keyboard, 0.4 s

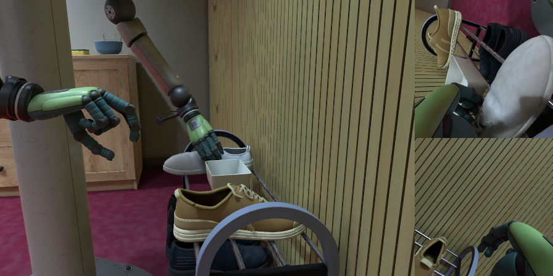R -145 120 500, 60 80 4, 80 -60 6, 37, tips 15 21 124, 23 72 125, 7 73 125, -10 40 66, -21 39 59. L 7 284 962, 51 84 16, -7 -15 99, 53, tips 15 -12 125, 21 -83 125, 4 -76 125, -13 -74 122, -28 -76 110. Camera 727, 0 22 97, 100 2 0

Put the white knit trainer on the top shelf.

R> a1 r1 L> a1 r4 s1 x15
